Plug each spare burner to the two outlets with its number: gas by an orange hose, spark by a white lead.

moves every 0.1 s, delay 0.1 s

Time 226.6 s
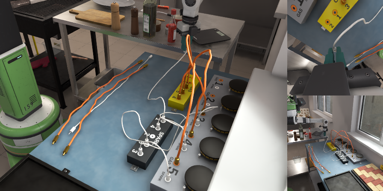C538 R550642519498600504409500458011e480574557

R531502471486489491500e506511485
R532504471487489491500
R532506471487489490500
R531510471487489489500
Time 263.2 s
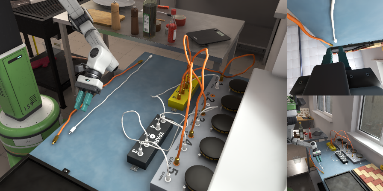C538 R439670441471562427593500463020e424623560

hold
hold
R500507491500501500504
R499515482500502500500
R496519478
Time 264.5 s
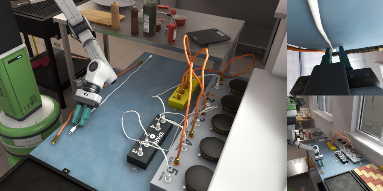C538 R437680432469561427592500461024e424629550

R495500489
R494500487
R495499489
R497500492
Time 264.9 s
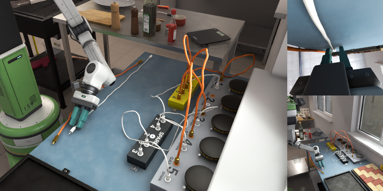C538 R435680428469561427592500461024e424630547

R498501495
hold
hold
R500500500500500499476
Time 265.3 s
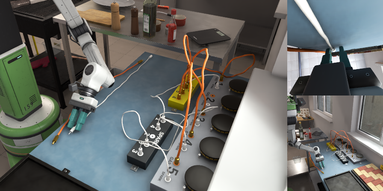C538 R434681426469562427592500461024e424631545

hold
hold
hold
hold
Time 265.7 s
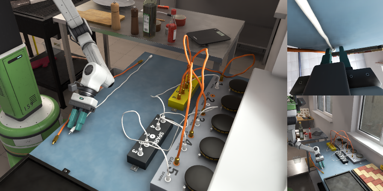C538 R434681426470562427592500461023e424631545

hold
hold
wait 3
R500497500
R500493500
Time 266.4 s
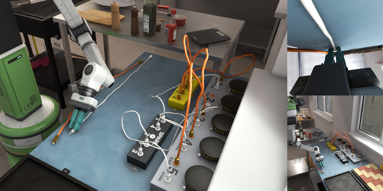C538 R434681426470562427592500461011e424631545

R500485500500502498500
R501477500500505494500
R502472500501509490500
R503471499501512487500e511500495
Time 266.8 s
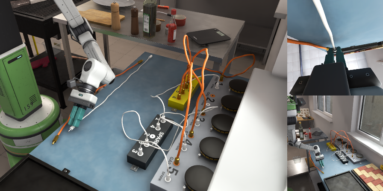C538 R435675426470563428591496458011e426630546

R504471499501513486500e511501491
R506471498501513486500
R509472498501513486500
R510473498501513485500
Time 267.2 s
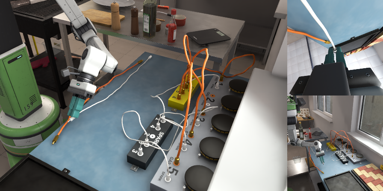C538 R437663426471570435580480443011e431630543

R513474498501513485500
R515475497501513485500
R518477496501513486500
R520479496501512486500
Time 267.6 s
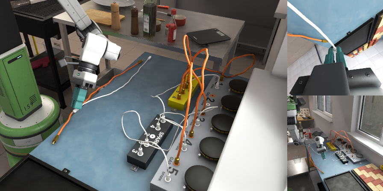C538 R442652425474577441561466429011e439630537

R522482496501512486500
R524485496501513485500
R526487495501513485500
R527489494501513485500
